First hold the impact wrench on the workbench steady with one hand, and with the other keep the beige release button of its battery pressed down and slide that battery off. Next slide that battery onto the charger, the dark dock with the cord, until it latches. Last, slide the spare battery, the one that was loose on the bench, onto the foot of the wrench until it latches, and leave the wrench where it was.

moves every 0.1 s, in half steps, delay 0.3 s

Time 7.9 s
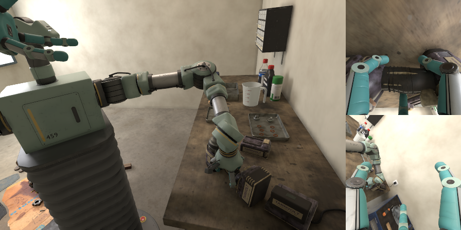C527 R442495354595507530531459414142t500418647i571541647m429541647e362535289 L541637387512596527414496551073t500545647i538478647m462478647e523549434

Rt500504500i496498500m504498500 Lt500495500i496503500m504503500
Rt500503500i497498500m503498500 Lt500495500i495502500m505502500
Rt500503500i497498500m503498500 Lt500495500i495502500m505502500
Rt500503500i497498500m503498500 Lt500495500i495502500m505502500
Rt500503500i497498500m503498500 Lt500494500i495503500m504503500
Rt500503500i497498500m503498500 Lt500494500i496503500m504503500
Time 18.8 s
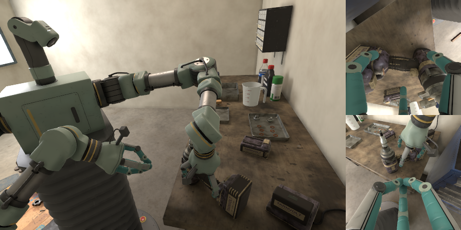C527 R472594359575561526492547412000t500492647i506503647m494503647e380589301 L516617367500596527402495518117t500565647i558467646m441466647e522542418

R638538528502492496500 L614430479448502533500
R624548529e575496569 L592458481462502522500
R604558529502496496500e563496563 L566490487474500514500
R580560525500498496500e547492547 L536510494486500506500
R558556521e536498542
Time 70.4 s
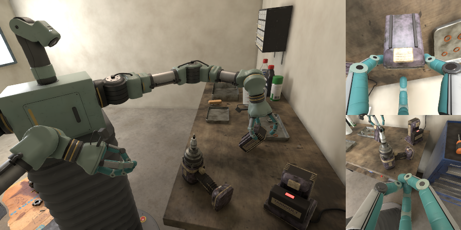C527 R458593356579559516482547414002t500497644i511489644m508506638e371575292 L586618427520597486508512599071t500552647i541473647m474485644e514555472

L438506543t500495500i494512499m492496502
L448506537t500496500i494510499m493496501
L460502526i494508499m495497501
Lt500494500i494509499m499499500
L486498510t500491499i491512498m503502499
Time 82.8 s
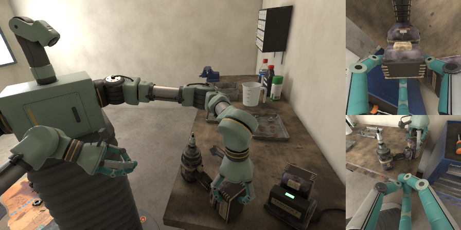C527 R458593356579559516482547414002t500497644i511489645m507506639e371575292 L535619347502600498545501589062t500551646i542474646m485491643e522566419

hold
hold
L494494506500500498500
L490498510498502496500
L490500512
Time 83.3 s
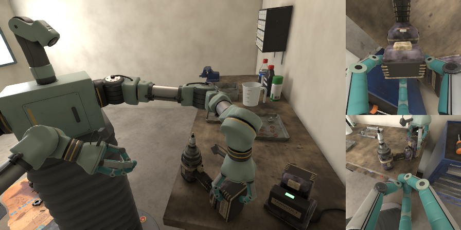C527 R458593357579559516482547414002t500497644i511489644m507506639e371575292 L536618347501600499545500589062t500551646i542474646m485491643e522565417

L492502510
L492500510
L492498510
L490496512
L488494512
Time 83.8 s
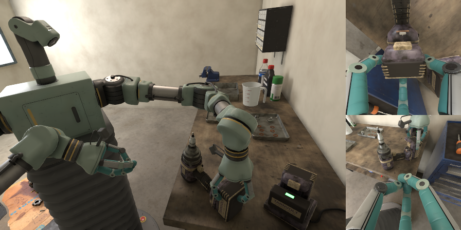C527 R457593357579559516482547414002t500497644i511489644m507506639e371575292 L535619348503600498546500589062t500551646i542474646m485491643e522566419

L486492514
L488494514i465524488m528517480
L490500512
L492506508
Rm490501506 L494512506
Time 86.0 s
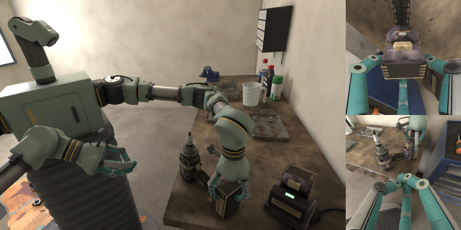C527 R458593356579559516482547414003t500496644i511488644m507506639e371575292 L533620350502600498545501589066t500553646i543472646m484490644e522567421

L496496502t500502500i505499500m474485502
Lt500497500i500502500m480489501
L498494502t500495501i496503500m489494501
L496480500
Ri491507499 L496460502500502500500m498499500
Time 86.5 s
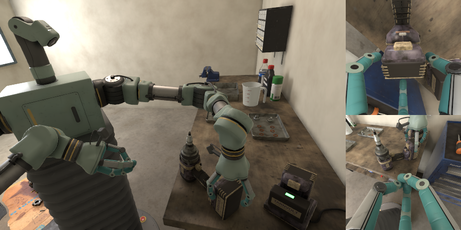C527 R457593357579559516482547414003t500496644i511488644m507506639e371575292 L533620350503600497545501589095t500560646i552469646m460476646e522567422

L494438502500510500500t500499500
Rm491501505 L494424508500520502500m499500500
L492426518500538506500
L490438532502554510500
Rt500496502 L486458544502566514500
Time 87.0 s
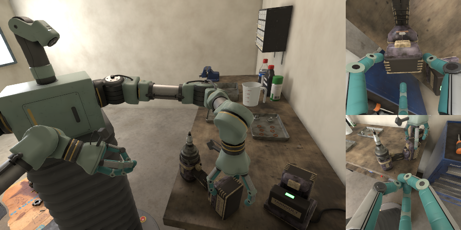C527 R457593356579559516482547414003t500496644i511488644m507506639e371575292 L533615350503600497547501588094t500555647i548472646m453472646e522564422

L485476550500574514500
L485490554498576516500
L485496552496576516500
L485502550494576516500
L487504548492576516500
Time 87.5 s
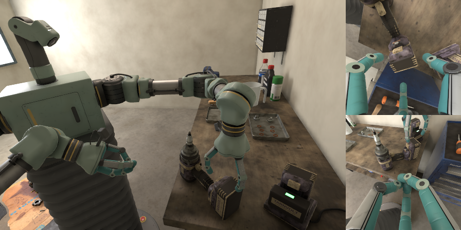C527 R457593356579559516482547414003t500496644i511488644m506506639e371575292 L531605357495600498576505564094t500555647i548472646m452472647e523557426

L487506548490576516500
L487508548488576516500
L485508550486576516500
L485510552486574516500
L483514554486570516500
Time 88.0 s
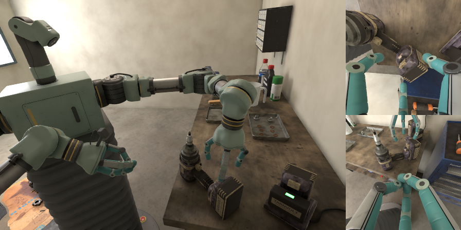C527 R457593356579559516482547414003t500496644i511488644m506506639e371575292 L529606366483599499597517519094t500555647i548472646m452472647e523556435

L483518550486562514500
L480528540488548510500
L480534528490534508500
L484528516
hold
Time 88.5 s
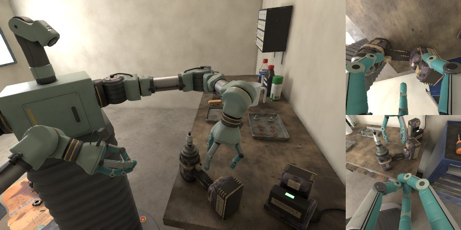C527 R457593357579559516482547414003t500496644i511488644m506506639e371575292 L526609376473596500592526471094t500555647i548472646m452472647e523556443

hold
hold
hold
hold
hold
L498498502
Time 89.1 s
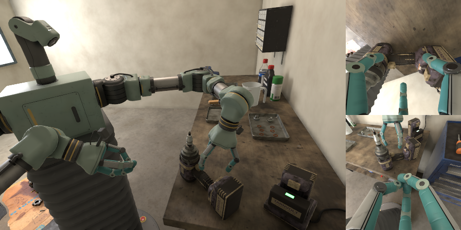C527 R457593356579559516482547414003t500496644i511488644m506506639e371575292 L524614379470595500587528460094t500555647i548472646m452472647e522558447

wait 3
Re500500500 Le502486494
Rm492501505 Le502478494
Re500500500 Le502470494
Re500500500 Le502468492
Ri492507499 Le500468492
Le500470492
Le500468490
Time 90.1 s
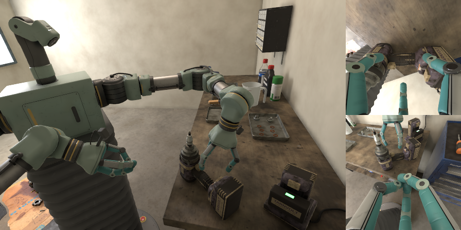C527 R457593357579559516482547414003t500496644i511488644m506506639e371575292 L524614379470595501587528460094t500555647i548472646m452472647e522555447

Le500464488
Le500464486
Le500466486
hold
hold
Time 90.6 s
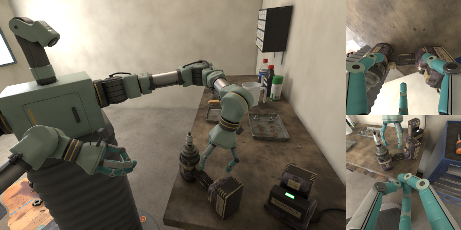C527 R457593356579559516482547414003t500496644i511488644m506506640e371575292 L524614379470595501587528460094t500555647i548472646m452472647e522549446

hold
hold
L492512500t500499500i498501500m501501500
Rt500495501 L488528500t500491500i491505500m509505500
L484544500t500497500i495503500m505503500
L482550502t500487499i483510498m517510498
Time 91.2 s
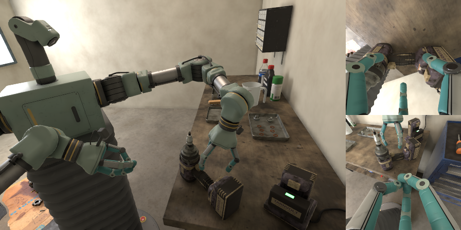C527 R457593356579559516482547414003t500496644i511488644m506506640e371575292 L524614379470595501587528460094t500555647i548472646m452472647e522545446

Rt500496502 L480554500500502498500t500496500i496503500m504502500e502512490
Rm493501504 L478556500t500499500i499501500
Rt500487503i497510501m486505505 L478558500t500501500
Rt500490502i494508499m489503504 L478556502
Rt500491502i493508499 L480552502498500500500
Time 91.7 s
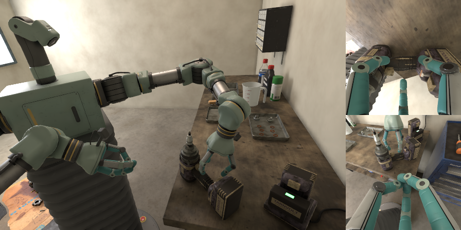C527 R457593356579559516482547414003t500496643i511488644m506506640e371575292 L522622379470595501587528460067t500544646i535480646m465480646e522548445

Rm498499500 L482548502t500499500
Rm500498500 L484540502
Rm501497500 L486534500
Rm501497500
Rt500509495i486493491m512491493 L492510500
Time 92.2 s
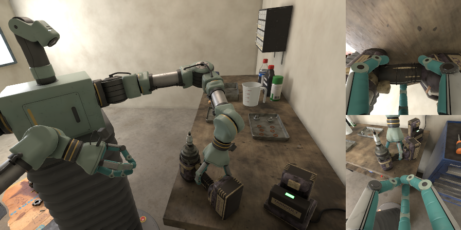C527 R457593356579559516482547414007t500487645i510496645m495509644e371575292 L518633379471596501587527459073t500545646i538478646m462478647e523551443

Rt500519488i476487480m523485482
Rt500520486i474486476m524485479 L496498502
Rt500513492i481491485m514490488
Rt500506497i487497492m503495496
Rt500500501i495502498m495500502
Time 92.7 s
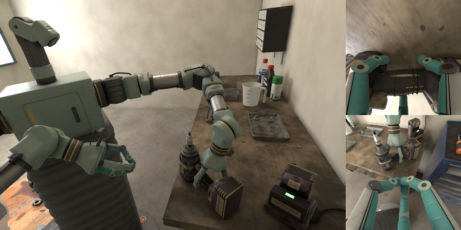C527 R457593356579559516482547414000t500488644i507495643m500503642e371575292 L517638379471596500587527459072t500545646i538478646m462478647e523553443

Rt500498501i499504500m492502503 Lt500495500i496502500m504503500
hold
Lt500495500i496502500m504503500
Rt500503499i495499497m503497498 Lt500495500i496502500m505502500
Rt500513493i483491488m516490489 Lt500495500i496502500m505502500
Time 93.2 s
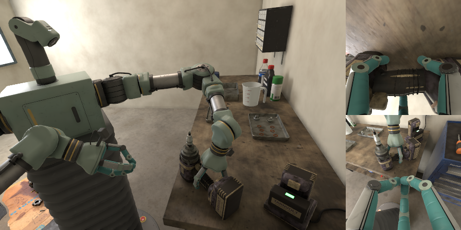C527 R457593356579559516482547414003t500486645i508497644m496505643e371575292 L517638379471596500587527459068t500542647i537479646m463479647e523553443

Rt500522485i474486476m526484477 Lt500495500i496502500m505502500
Rt500517489i478489481m520488483 Lt500495500i496502500m501501500
Rt500510494i485494489m511493491 Lt500495500i496502500
Rt500503499i492499496m503498498 Lt500495500i496502500
Rt500497502i500504502m495502503 Lt500495500i496502500
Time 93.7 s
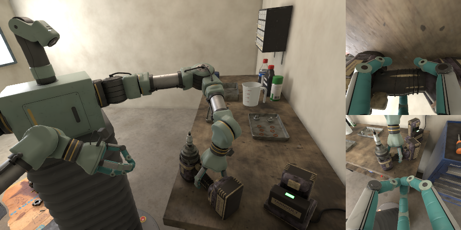C527 R457593356579559516482547414000t500489643i507496642m499502641e371575292 L517638379471596500587527459055t500534647i531482646m469482647e523553443

Ri500504501m495502502 Lt500495500i497502500
Lt500495500i497503500
Rt500503499i496499498m502498498 Lt500495500i497502500
Rt500514492i483492488m516491488 Lt500495500i496502500
Rt500524485i474486476m526485477 Lt500495500i496502500
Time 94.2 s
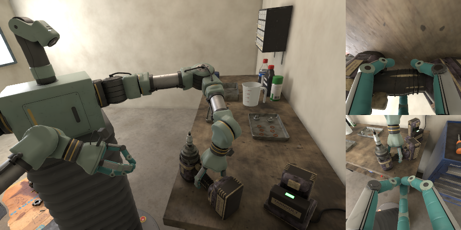C527 R457593356579559516482547414003t500486645i508499644m494504644e371575292 L517638379471596500587527459046t500526647i526485646m468482647e523553443

Rt500521487i475487478m523487480 Lt500501500i496502500
Rt500513492i482492486m515492488 Lt500501500i496502500
Rt500507496i489497493m507496494 Li496502500
Rt500500499i497501499m499500500 Li495502500
Rt500497502i501504502m495502503 Li495502500
Rt500497501 Li494503500
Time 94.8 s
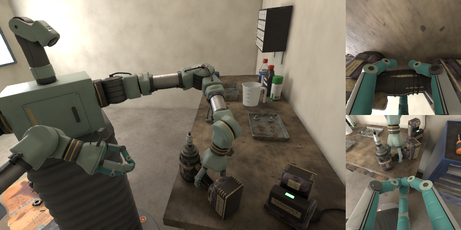C527 R457593357579559516482547414000t500490643i507498642m497502642e371575292 L517638379471596500587527459040t500523647i521488647m468482647e523553443

Rm498501501 Li493503499
Rt500509496i489495493m510494493 Li493503499
Rt500519489i477488482m522487482 Li492503499
Rt500523485i472485475m527485476 Li492503499
Rt500516490i478489483m520489484 Li491503499m501500500
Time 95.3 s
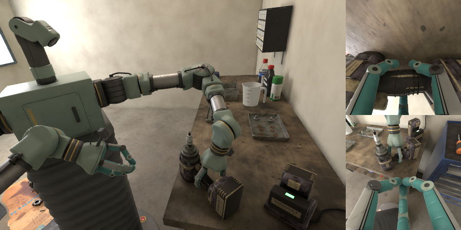C527 R457593357579559516482547414003t500487644i508502644m493504644e371575292 L517638379471596500587527459037t500523647i518491648m468482647e523553443

Rt500509495i486493490m513493491 Li490504498
Rt500503498i493497496m505497497 Li490504498
Rt500497502i501501502m497502502 Li489504498
Rt500497502i502501502m496502502 Lt500490496i482507490m513508496
Rt500498501i501501501 Lt500480490i471513478m526515488
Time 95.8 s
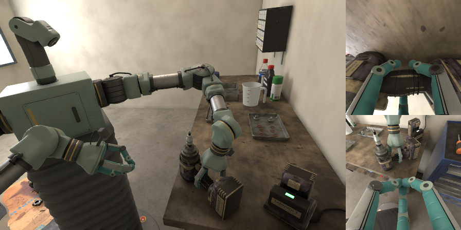C527 R457593357579559516482547414000t500491643i506500643m495502642e371575292 L517638379471596500587527459034t500523647i514495649m468482647e523553443

Rt500502498i496498497m504498498 Lt500474485i463517467m536520480
Rt500514492i483491487m517491488 Lt500479488i467513472m536520480
Rt500522486i474485476m527485477 Li471508477m537521479
Rt500520487i476486478m524487479 Lt500481489i471507479m536521480
Rt500513492i482491486m517491487 Li471506479
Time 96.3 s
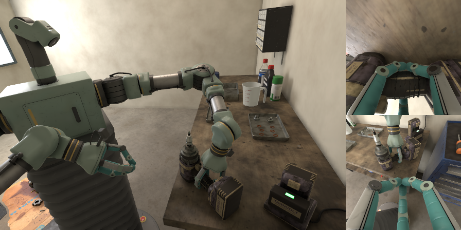C527 R458593356579559516482547414001t500489644i506501644m493502643e371575292 L517639379470596500587527459021t500514643i506504644m470483646e523553443

Rt500506496i489495493m509495494 L496484500m535521480
Rt500499500i497500499m501499500 L496474500t500481488i471505479
Rt500496502i502502502m497502502 L496460500498500504500
Rt500497501 L496444500494500508500i470510474m535519481
L502430502490500512500
Rt500509496i489495493m510494494 L518412512486504516500
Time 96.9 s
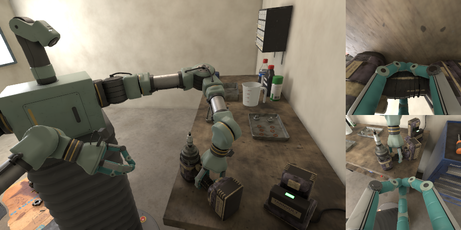C527 R458593356579559516482547414000t500490643i506500643m494501643e371575292 L517639379471596501587527459021t500514643i506504644m470483646e523553442

Rt500520489i477488482m522488483 L538420526488508516500t500481489
Rt500523485i472485474m527485475 L562438537492514512500
Rt500517490i478489482m520489483 L579462547496520510500i469508475
Rt500510494i485492489m513493490 L591478553500522504500
Rt500503498i493497496m505497497 L593488555500524502500e506492472
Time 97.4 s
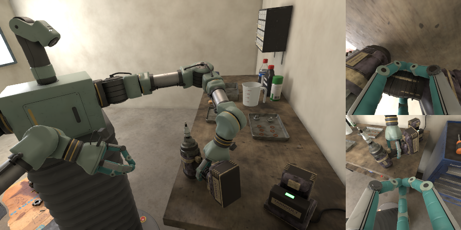C527 R457593356579559516482547414000t500491643i506500643m495501643e371575292 L519629380465593496585530457021t500513643i507506644m472483647e522551448

Rt500497501i501501501m497501501 L589496555502524500500e506498468
Rt500497501i502501501m497501501 L573512549502522500500e508508462
Rt500498501m498501501 L550530535
Rt500503499i496498498m503498498 L526546522502508500500
Rt500514493i483491488m516491489 L508550508
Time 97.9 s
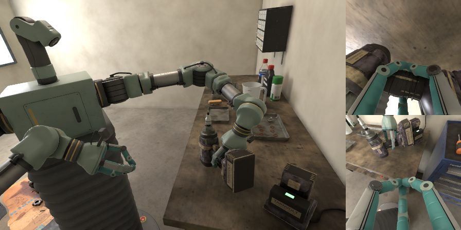C527 R458593356579559516482547414000t500489644i506501644m494502643e371575292 L536626390461592499577532445021t500514643i507507644m473482647e522550448

Rt500522486i474485477m526486478 L500542502
Rt500517489i478488481m521489483 L496534504
Rt500510494i486492490m513493491 L498520506
Rt500503498i493497496m506497497 L498508508
Rt500497501i501502501m497502502
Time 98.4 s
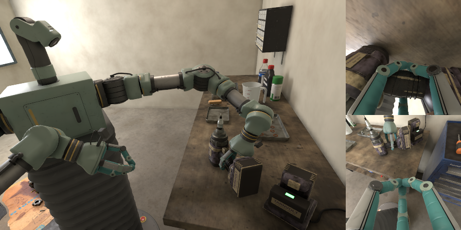C527 R458593356579559516482547414000t500491643i505500643m495501642e371575292 L543636394461592502573533440022t500514644i507507644m473484646e523554443

Rt500497501i502502501
hold
Rt500504499i496499498m503498498
Rt500514493i483491488m516491488 Lm532520481
Rt500523486i473486476m526486477
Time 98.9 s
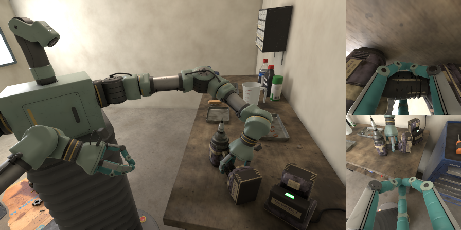C527 R457593356579559516482547414002t500488644i507502644m492502644e371575292 L542639393461592502573532440020t500514644i506506643m473483646e523556442

Rt500519488i477487480m522488481 Lm531519481
Rt500512493i485491488m515492489
Rt500505497i492496495m507496495 L496492508
Rt500498501i500500501m499500501 L496482508502498500500
Rt500497501i502502502m497501502 L494472508500494500500
L494464506500484500500
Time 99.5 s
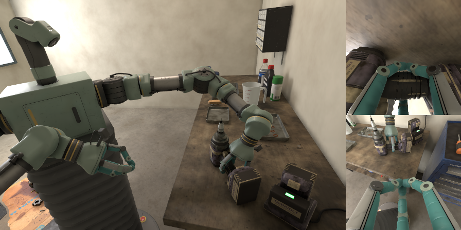C527 R458593356579559516482547414000t500492643i505501643m494501642e371575292 L543639393461592502573532440019t500513643i506505643m473484646e523556442

Rt500502499i498499499m502499499 L492460502500474500500m531519481
Rt500513493i484491488m515492489 L492462498498468500500
Rt500522487i474485477m526486478 L492476498500466502500
Rt500518489i477487481m523488482 L492494498498470502500
Rt500511494i485491489m515492490 L494510500500478502500
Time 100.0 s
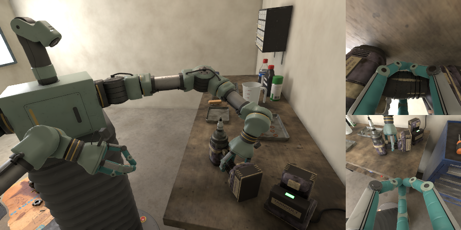C527 R458593357579559516482547414001t500490644i506503644m492502644e371575292 L543637394461592500578533446020t500514644i506506644m474483646e522555445

Rt500504498i493496496m507496496 L496516502
Rt500498501i501500501m499501501 L496512502
Rt500497501i502500501m498501501
L496498504
Rt500502499i497498499m503499499
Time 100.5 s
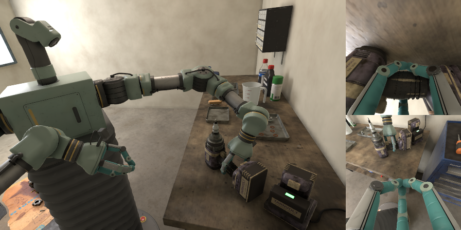C527 R458593356579559516482547414000t500491644i505502644m493501643e371575292 L542639393461592493585533459020t500514644i506506644m474485646e522556448

Rt500513493i484491489m516492490
Rt500522486i474486477m526486478
Rt500518488i477487480m522488481 Lm530518482
Rt500511493i485491488m515492489
Rt500504498i493495495m507497496
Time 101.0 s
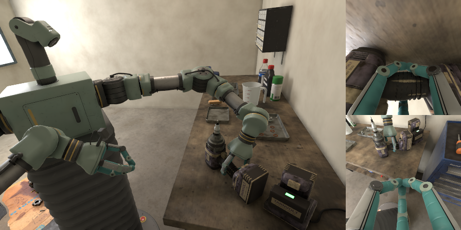C527 R457593356579559516482547414000t500491644i505502644m493501643e371575292 L542640393461592493585533460018t500513643i506505644m474485646e522557447

Rt500498501i501500501m499501501
Rt500497501i502501501m498502501 L494506504t500487493i480507485m520512490
L496500502t500497498i495502497m505503498
Rt500501499i499499499m501500499 L498496502t500501500i501500500m499499500
Rt500512494i486492490m514493491 L500490500t500503500i502499500m497498501
Rt500521487i475486478m525487480 Lt500503500i502498499m496498500
Rt500522486i474485476m526486478 Lt500505500i505496500m495497500
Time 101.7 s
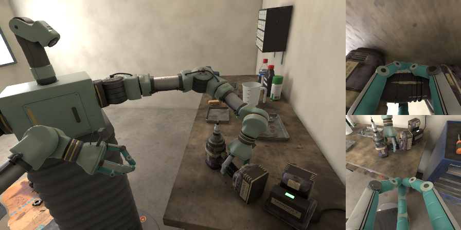C527 R457593356579559516482547414002t500488645i506503645m491502644e371575292 L542640393461592493585533460018t500514644i507505644m475486645e522557447

Rt500515491i481489484m519490485 Lt500515502i522483501m487492500
Rt500508495i488492491m512494492 L496496502t500524502i534472500m480489500
Rt500502499i496497498m504498498 Lt500523502i529476501m484491500
Rt500497501i502500501m498502502 Li515487501m492496500
Ri502500501 Li510490501m501500500
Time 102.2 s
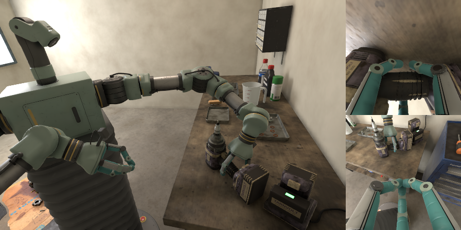C527 R457593357579559516482547414000t500492643i504502643m494500642e371575292 L542640393461592493585533460043t500526645i520495645m464479646e522557446

Lt500504500i508490501m504502500
Rt500506497i493495495m507496495 L494498506t500504501i509489501m506503500
Rt500517491i480489485m520489485 L494498506t500504501i509488501m505503500
Rt500523485i473485475m527485476 L496492506t500504501i509487501
Rt500515490i481489484m519490485 L502476508t500505500i508487500
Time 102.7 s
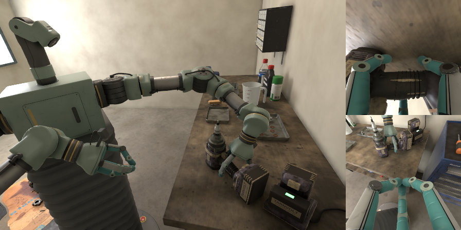C527 R457593356579559516482547414002t500489644i507502644m491502644e371575292 L543639392461592493585533459075t500544646i537484646m456474646e522557446

Rt500508495i488493491m511494492 L512454510t500505500i508486500
Rt500502499i496498498m503498498 L522426512t500501500i506486499
Rt500497501i502501501m497502501 L532402512t500498500i503487499
Ri502501501m498501501 L536388510i500491499
Rm499501501 L540380510i498495500
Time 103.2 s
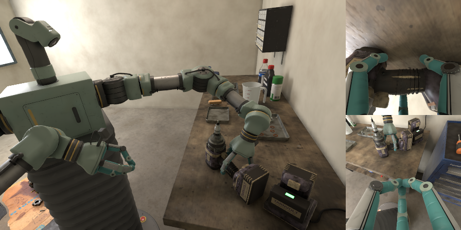C527 R458593357579559516482547414000t500491643i505501643m493500643e371575292 L544636393461592493585533459081t500549647i544477647m460476646e522556446

Rt500507497i492496495m508496496 L538378508i496506501
Rt500517491i479489485m521489486 L534376508i495509501e498448474
Rt500523485i473485475m527486476 L528374506i496508500
Rt500515491i480489484m520490485 L522378506i497505500
Rt500508495i488493492m512494492 L516392504
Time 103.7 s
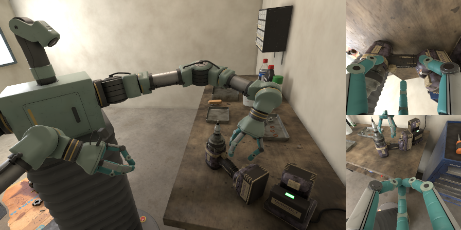C527 R457593356579559516482547414000t500490644i505502643m493501643e371575292 L552615395461592493585533460081t500547647i543470647m460476646e522550446

Rt500502499i496497498m504498498 L510414504
Rt500497501i502500501m498502501 L504444502
Ri502500501
hold
Rt500506497i493495495m508496495
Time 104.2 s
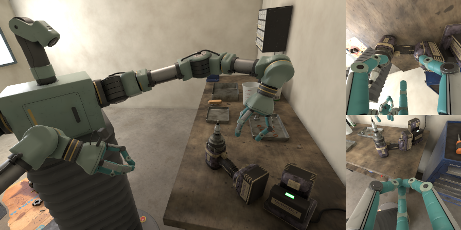C527 R457593356579559516482547414000t500490644i505502644m492500644e371575292 L556595396461592493585533460077t500547647i540477647m460476646e522540442

Rt500517490i480489484m520489485
Rt500523485i473485475m527485477
Rt500515490i480489484m519490485
Rt500508496i488493492m511494493
Rt500502499i496497498m504499498
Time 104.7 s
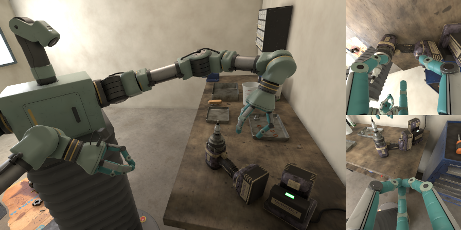C527 R457593357579559516482547414000t500491643i504501643m494500642e371575292 L557593396461592493585533460077t500547647i540477647m460476646e521538441

Rt500497501i502501501m497502502 L494496502
hold
Rm499501501
Rt500507497i492495495m509496495
Rt500517491i480488485m521489485
Rt500522486i474485477m526486478
Rt500514492i482490486m518491487
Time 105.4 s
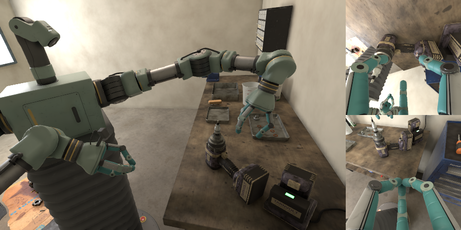C527 R457593356579559516482547414002t500488644i506502644m491501644e371575292 L557593396461592493585533460077t500547647i540477647m460476646e521538441

Rt500508496i489494493m511495493
Rt500501500i497499499m503500499
Rt500498501i502501501m498502501
hold
Rt500499500
Rt500508496i490494494m510495494
Rt500518490i478487483m522489484
Rt500522486i473485476m527486477
Rt500515491i481489485m520490486
Rt500508495i489493492m512494493
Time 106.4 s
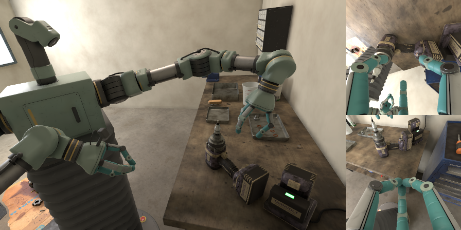C527 R457593356579559516482547414000t500490644i505502644m492501644e371575292 L557593396461592493585533460077t500547647i540477647m460476646e521538441

Rt500501499i497497498m504499498
Rt500497501i502500501m499502501
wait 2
Rt500508496i491494494m509495494
Rt500518490i480488483m520489484
Rt500523485i475485475m525486477
